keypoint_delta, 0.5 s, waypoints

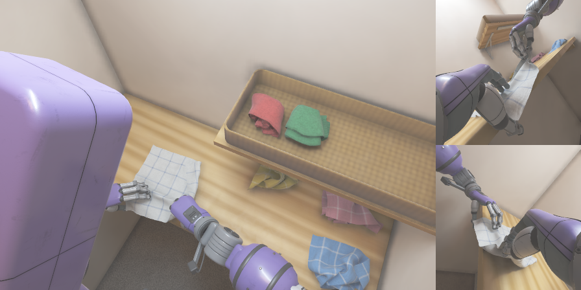R -152 886 280, -27 92 30, -62 -40 68, 0, tips 16 44 124, 22 54 127, 4 46 124, -12 47 122. L -298 954 342, 64 74 18, -71 67 -20, 78, tips 15 0 124, 21 -93 125, 4 -93 125, -13 -94 122. Base. Camera 1748, -4 87 49, 100 5 0

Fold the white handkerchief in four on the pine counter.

R500500500503502497497498503t506541472i496469483m501489493r500500500 L499489496511489504487512497t500494500i500505500m500504500r500506500 B500500500
